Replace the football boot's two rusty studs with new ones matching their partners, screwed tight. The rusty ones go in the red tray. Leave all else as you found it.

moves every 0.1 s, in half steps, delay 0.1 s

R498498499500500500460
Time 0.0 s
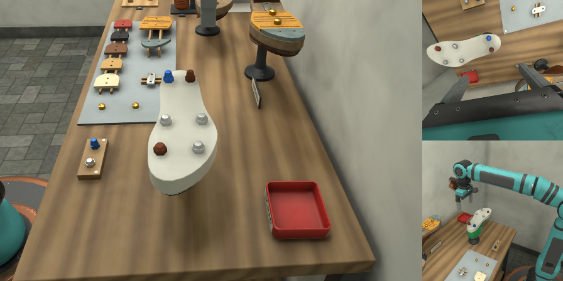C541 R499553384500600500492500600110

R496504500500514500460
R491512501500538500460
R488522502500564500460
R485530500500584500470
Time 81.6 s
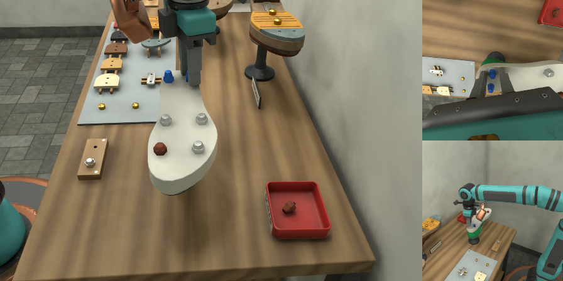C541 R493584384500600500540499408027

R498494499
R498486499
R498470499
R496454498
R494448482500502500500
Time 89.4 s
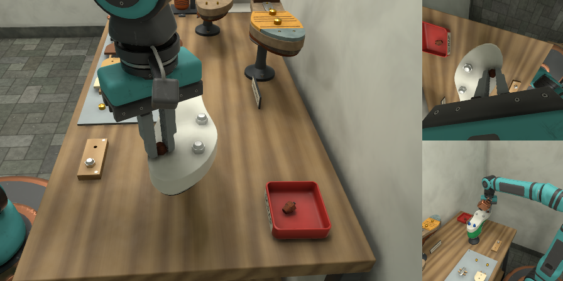C541 R485584338501600500418500443015

hold
R497498501500490500500
hold
hold
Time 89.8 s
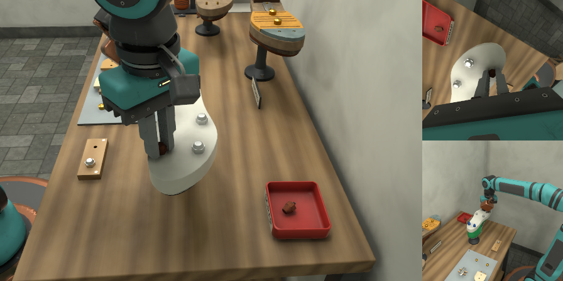C541 R484584338500600500429500430015

hold
R497498501500500500510
R497498501500500500509
hold
hold
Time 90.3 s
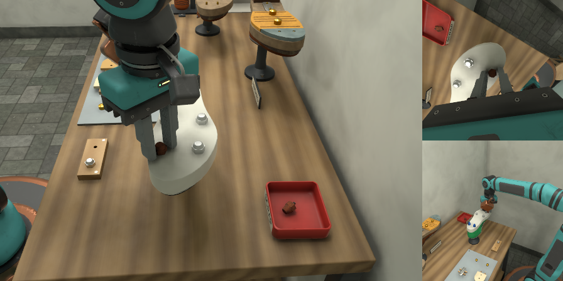C541 R484584338500600500429500430024

R498498499500524500500
R500498500500570500500
R500498500500612500500
R499498502500640500500
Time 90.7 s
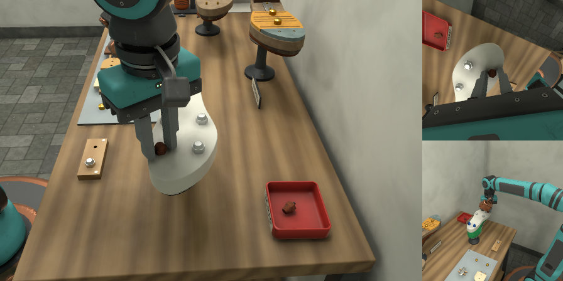C541 R484584338500600500417500444024

R497498501500648500500
R497498501501652498500
R498498499501654498500
R498498499501654498500
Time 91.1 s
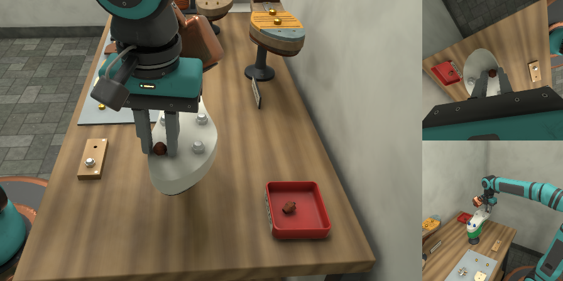C541 R485584338500600500402500521024

R497496501500654500500
R497496501500654500500
R497498501498654499500
R497498501498654499500
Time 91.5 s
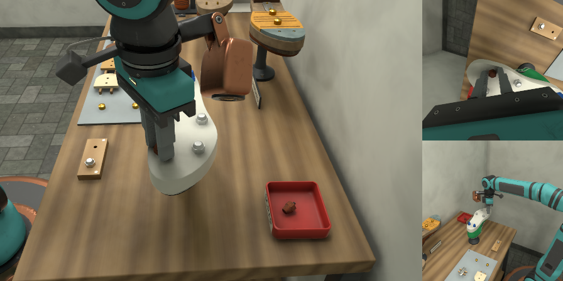C541 R485584338500600500441500581024

R497498501499654497500
R497498501501654498500
R497498501501654498500
R500498500500654500500
